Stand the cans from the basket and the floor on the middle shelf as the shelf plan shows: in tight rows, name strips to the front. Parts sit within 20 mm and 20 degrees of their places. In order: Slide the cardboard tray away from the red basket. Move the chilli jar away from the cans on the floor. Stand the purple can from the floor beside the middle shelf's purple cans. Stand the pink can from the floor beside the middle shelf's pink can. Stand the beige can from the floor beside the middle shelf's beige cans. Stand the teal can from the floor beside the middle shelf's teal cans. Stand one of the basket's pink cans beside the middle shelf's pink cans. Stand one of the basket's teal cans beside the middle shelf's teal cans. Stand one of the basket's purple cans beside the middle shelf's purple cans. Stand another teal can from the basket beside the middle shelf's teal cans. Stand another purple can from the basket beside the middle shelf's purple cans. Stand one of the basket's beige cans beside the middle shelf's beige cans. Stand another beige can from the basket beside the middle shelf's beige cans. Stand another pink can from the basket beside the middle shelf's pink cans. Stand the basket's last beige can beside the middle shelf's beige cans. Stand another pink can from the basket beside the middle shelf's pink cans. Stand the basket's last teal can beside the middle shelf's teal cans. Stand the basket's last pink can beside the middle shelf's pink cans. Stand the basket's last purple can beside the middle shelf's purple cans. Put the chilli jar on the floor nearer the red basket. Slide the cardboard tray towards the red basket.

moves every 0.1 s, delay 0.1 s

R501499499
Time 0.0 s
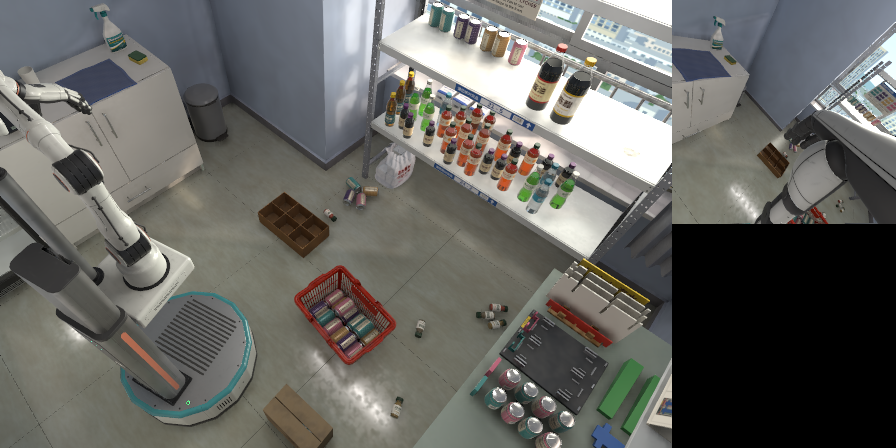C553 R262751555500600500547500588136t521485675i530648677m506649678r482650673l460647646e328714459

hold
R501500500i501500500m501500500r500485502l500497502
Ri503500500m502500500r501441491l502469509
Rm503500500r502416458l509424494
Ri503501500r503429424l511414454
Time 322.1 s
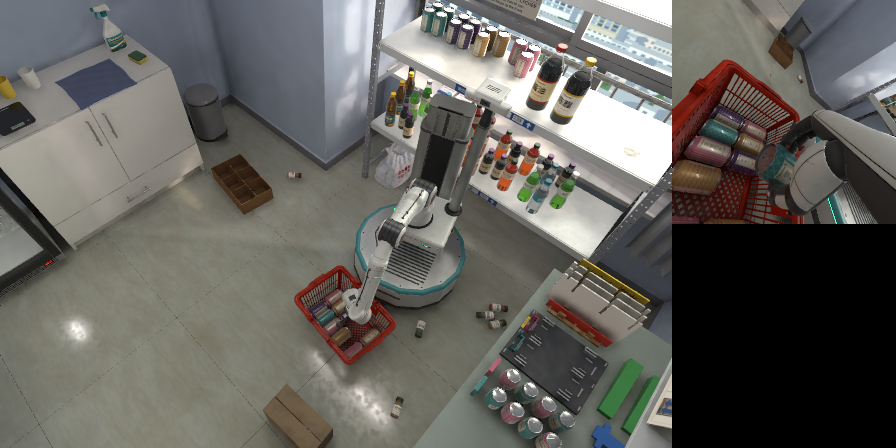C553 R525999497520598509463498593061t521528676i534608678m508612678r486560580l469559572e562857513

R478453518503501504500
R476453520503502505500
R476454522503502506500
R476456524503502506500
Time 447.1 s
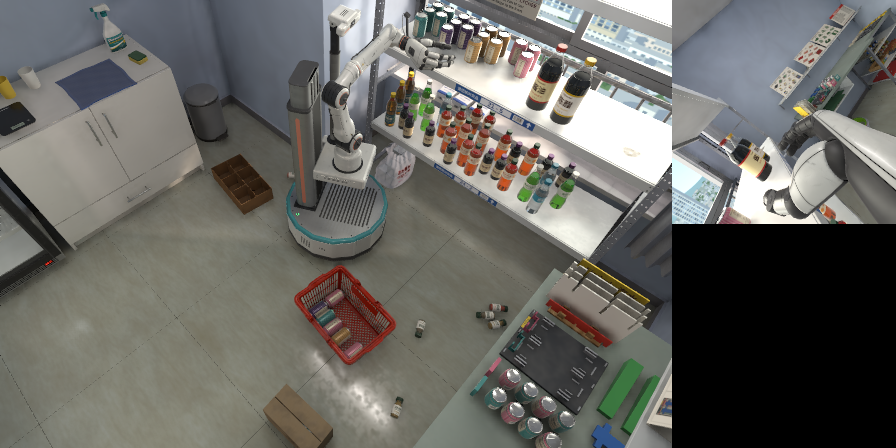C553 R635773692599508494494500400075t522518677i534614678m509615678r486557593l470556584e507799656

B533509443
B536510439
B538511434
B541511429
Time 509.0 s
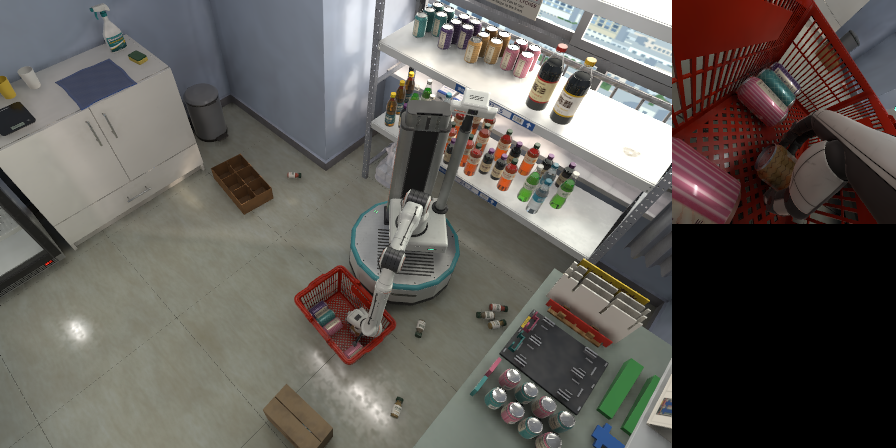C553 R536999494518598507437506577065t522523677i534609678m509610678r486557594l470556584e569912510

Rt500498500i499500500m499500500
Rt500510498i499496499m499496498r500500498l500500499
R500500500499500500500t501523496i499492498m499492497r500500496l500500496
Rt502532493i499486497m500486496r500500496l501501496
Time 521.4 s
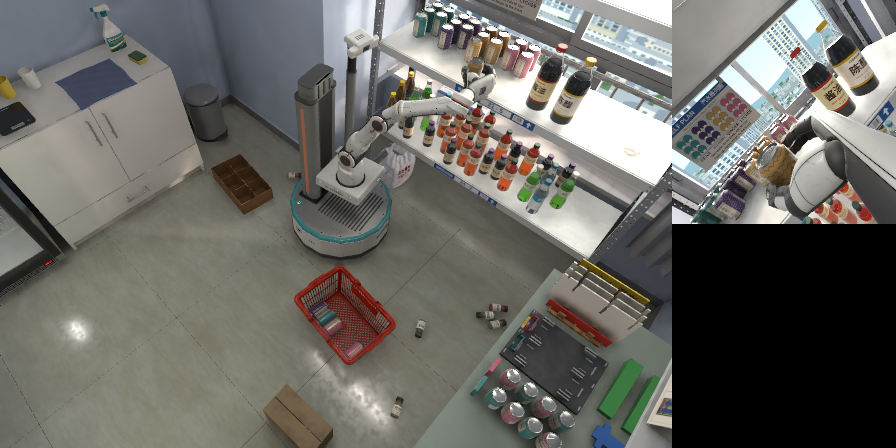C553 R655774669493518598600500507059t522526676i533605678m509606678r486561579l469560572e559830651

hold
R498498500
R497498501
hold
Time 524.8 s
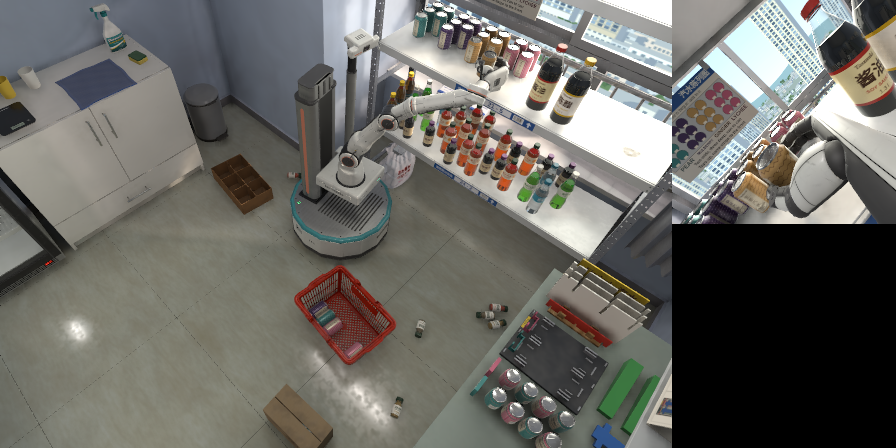C553 R677782694492517598600500508059t520526676i533605678m509606678r486561579l469560572e569833658

R501503508
R505507517
R507509522t504531493
R506508520500500499500
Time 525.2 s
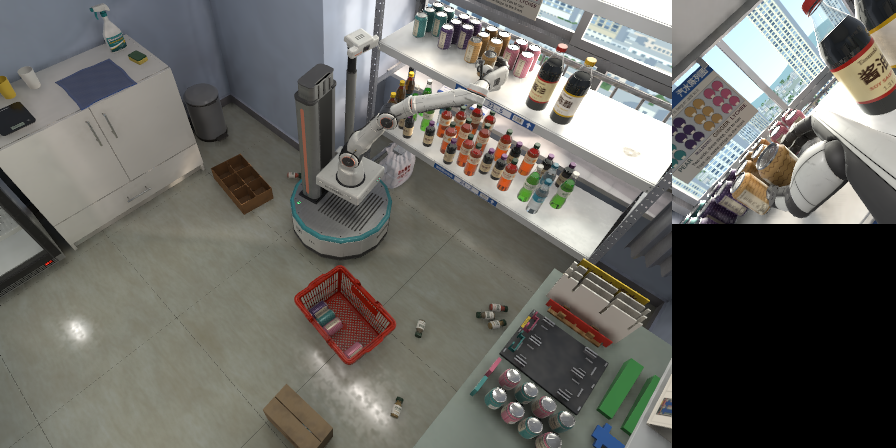C553 R679785699492517598600500508059t520526676i533605678m509606678r486561579l469560572e567832661

R505507517
R503507513
R501507508
R500506505
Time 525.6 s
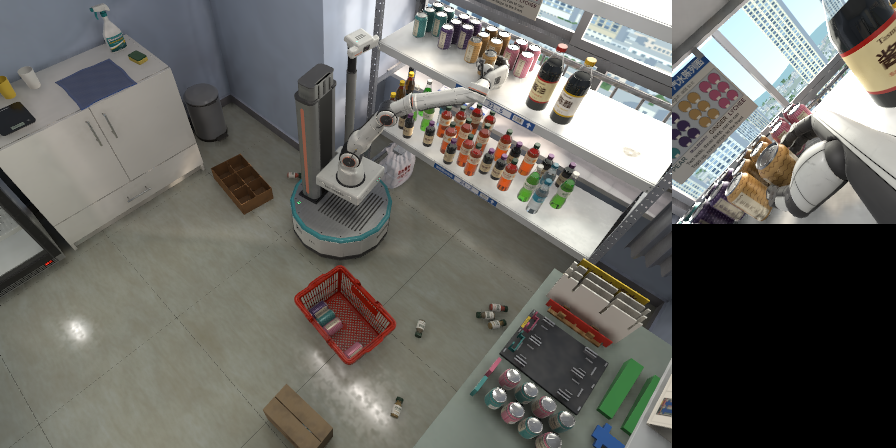C553 R682789706492517598600500508059t521526676i533605678m509606678r486561579l469560572e565830663

R500506503
R499506501499500500500
R498503500
hold
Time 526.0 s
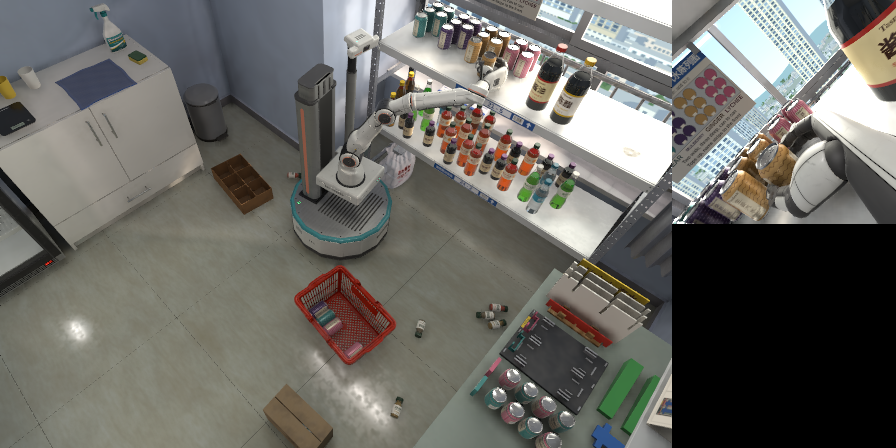C553 R682792707492518598600500508059t521526676i534605678m509606677r486561579l469560572e564830664

hold
hold
Rt502516498i499492499m500492498
R499498499t499500500i500499500m500499500
Rt500499500i500501500m500501500
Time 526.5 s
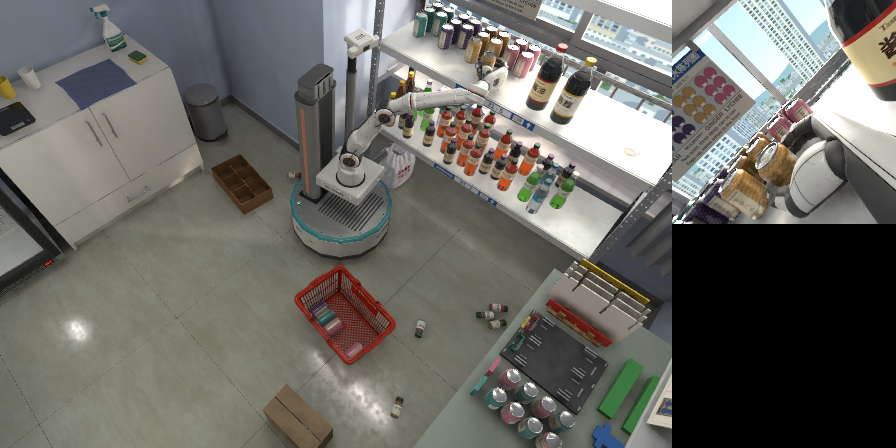C553 R682792707492518598600500508060t521525676i533606678m509607678r486561579l469560572e564830664

R498499500t500499500i500502500m500502500
R498499500t500499500i500503500m500502500
R498498500t500498500i500503500m500503500
R499497499t500492500i500508500m500508500r500500504l501497503
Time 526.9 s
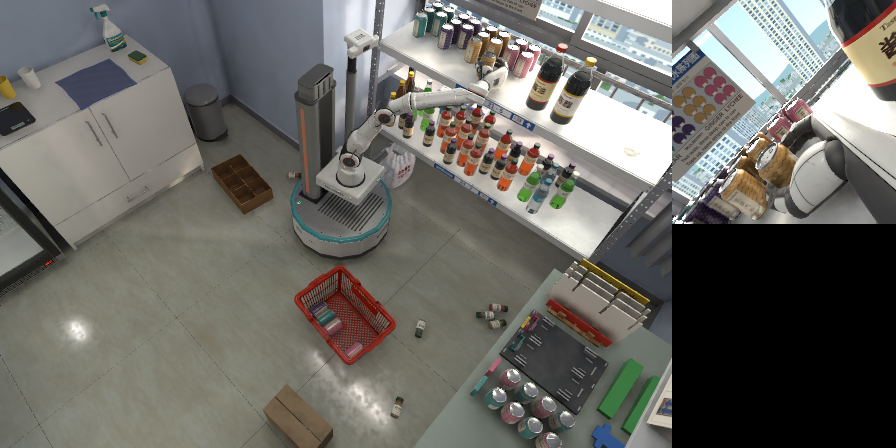C553 R682792707492518598600500508066t521522676i534609678m509609678r486561579l469560572e564830664

R499497499i500508500m500508500r500498505l500498504
R497498499500504500500r500497510l501497508
R495499500500508499500t501499500l501499504
R493498501499513499500r500500505l501500502
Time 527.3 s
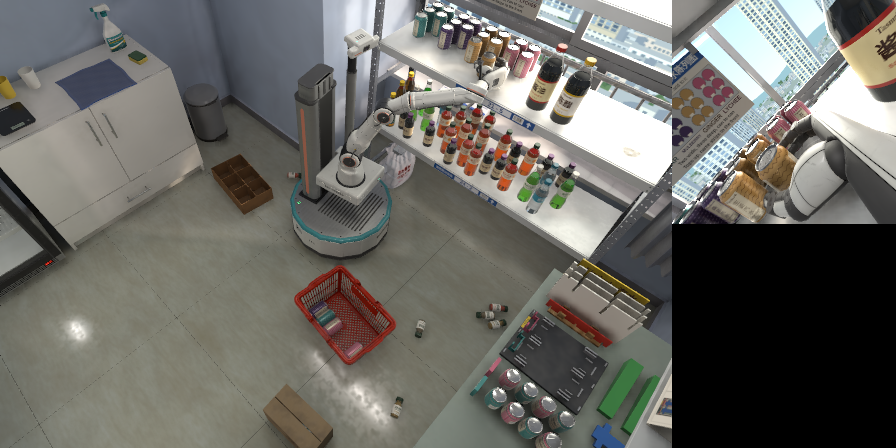C553 R682791707498518598600499502080t521515676i534617678m509617678r486558589l469557580e559827666

R494499500499517500500r500500503l500500502
R492499500499518500500r500500503
R493500501498519500500r500500503l500500502
R494499501497519501500r500499502l501500502
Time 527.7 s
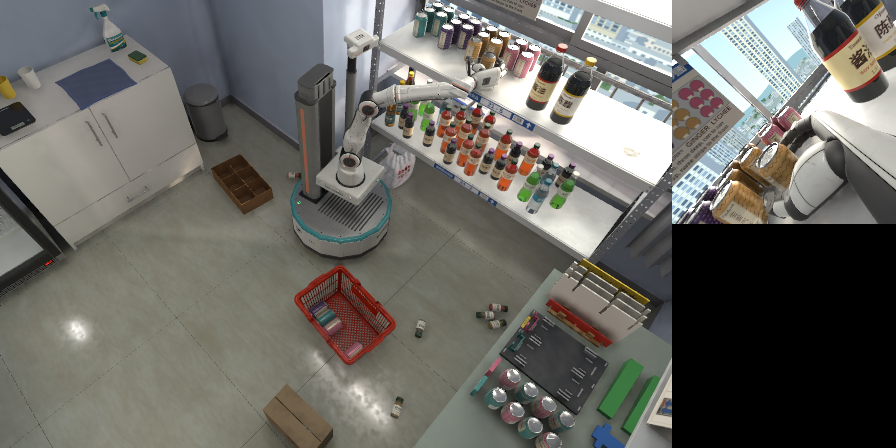C553 R682792707523519595597499477080t522516676i534617678m509617678r486558592l469557582e540822671

R494499501498518501500l501500502
R495499501498517500500
R496499501498515500500l500499502
R496498501499513501500
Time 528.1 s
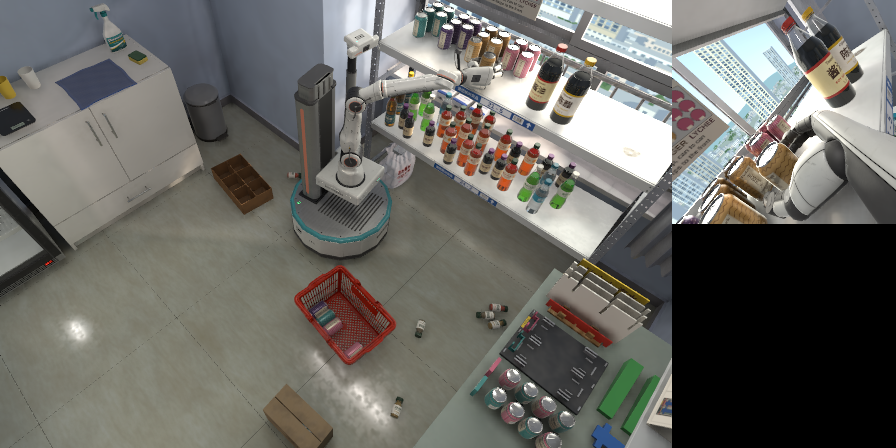C553 R681792707546521586588499453080t522516676i534617678m509617678r486557593l470556584e526821674

R497499501499511501500
R497499501499510501500
R497500501499509501500l501500500
R497499501499508500500
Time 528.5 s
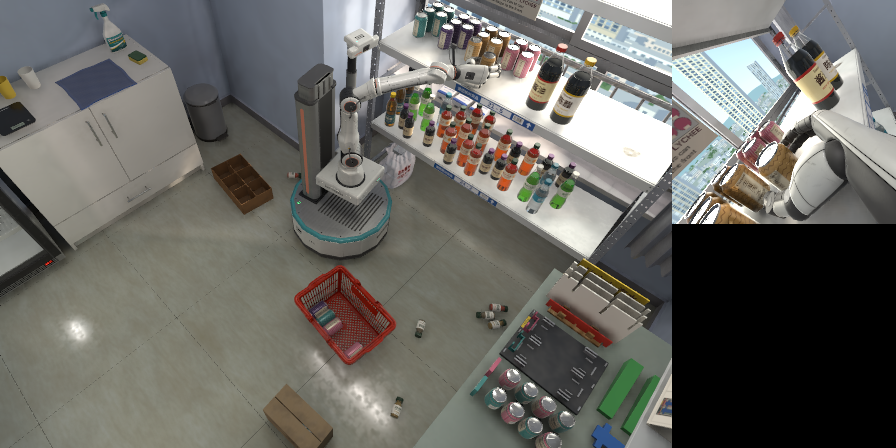C553 R681792707558522578580500440080t522516676i534617678m509617678r486557593l469556585e520821674

R498499501499507500500
R498499501500507500500
R498499501500506501500
R498500501500506501500
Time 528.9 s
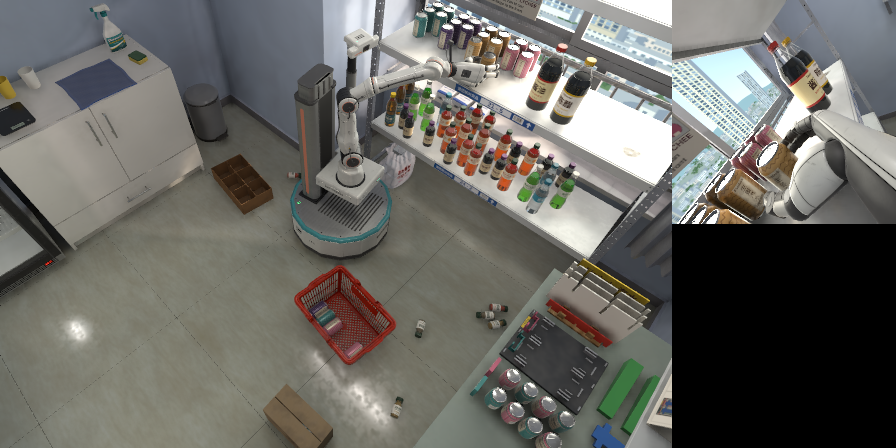C553 R681792707566523571573499432080t522516676i534617678m509617678r486557593l470556585e518821673

R498499500499507500500
R498499501499506500500
R498499501500506500500
R499500501500507501500
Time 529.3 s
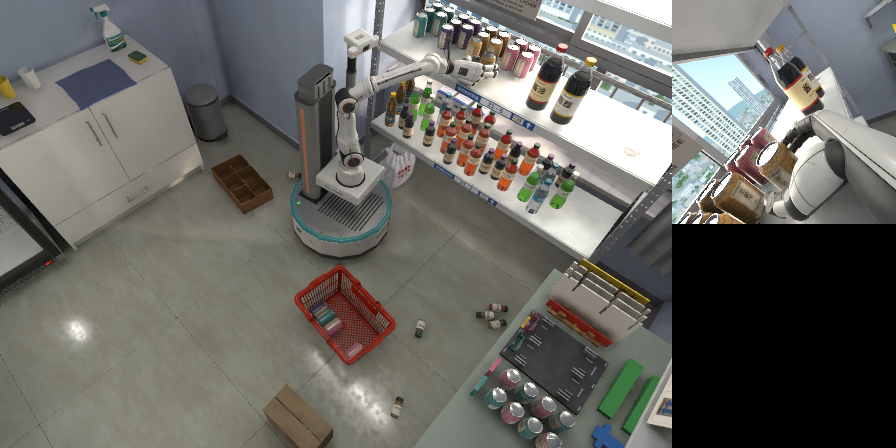C553 R680792707573523564566499425080t522516676i534617678m509617678r486557593l470556585e517821672

R498499501500507501500
R498499501500507500500
R498499501500508500500
R499500501499509501500
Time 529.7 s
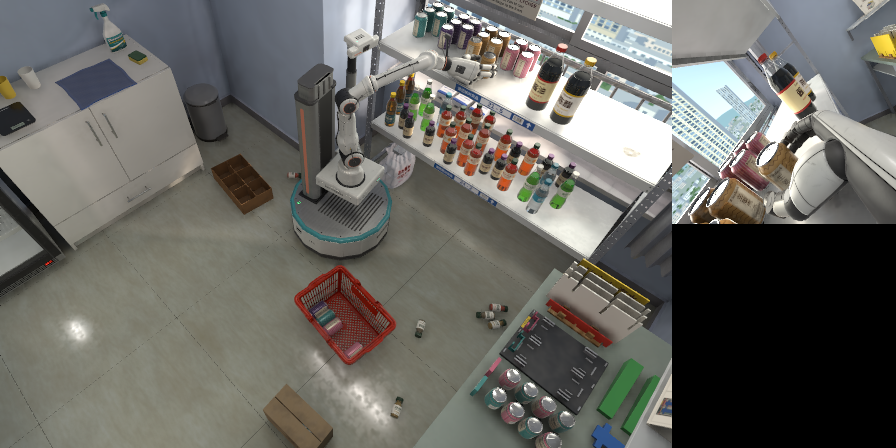C553 R680792707580524555557500418080t522516676i534617678m509617678r486557593l470556585e518821672

R499500501499509501500
R499500502500510500500
R498499502500512500500
R498499503500513501500
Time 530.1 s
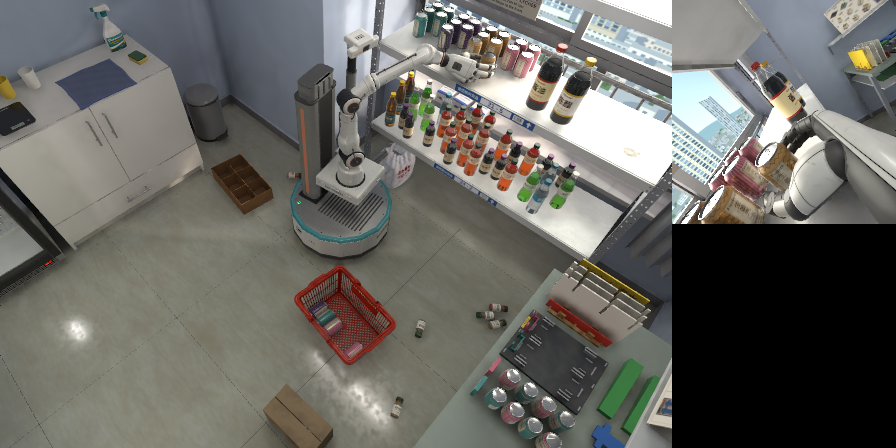C553 R680792707587525542543499410080t522516676i534617678m509617678r486557593l470556585e521821672

R499500503500513501500t500503500i500497500m500497500
R499500502500512501500t500509500i500492500m500492500
R499500502500509501500t500512500i500488500m500488500
Rt500511500i500488500m500488500
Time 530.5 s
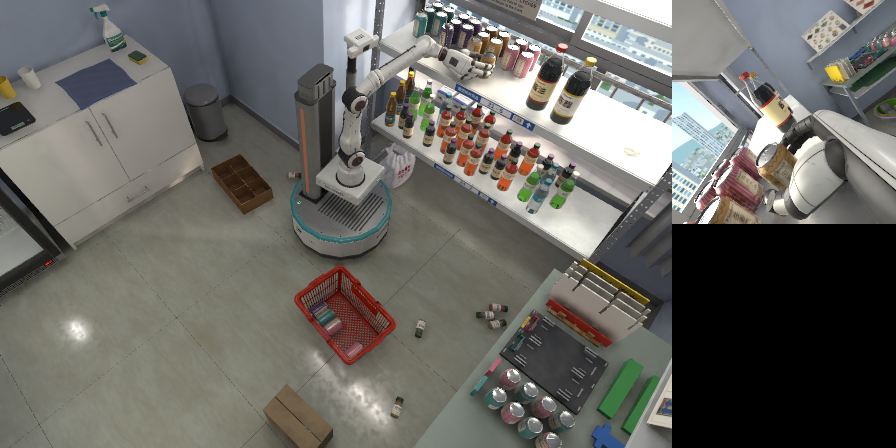C553 R680791707593526526526500404065t522523677i534610678m509610678r486557593l470556585e528821675

Rt500504500i500500501m500499500
R500500499500500500500t500510499i499498500m500497499r500501498l500500498
Rt501522496i499492498m500492497r500500496l500500496
Rt502530494i499485497m499486496r500500496l501500496
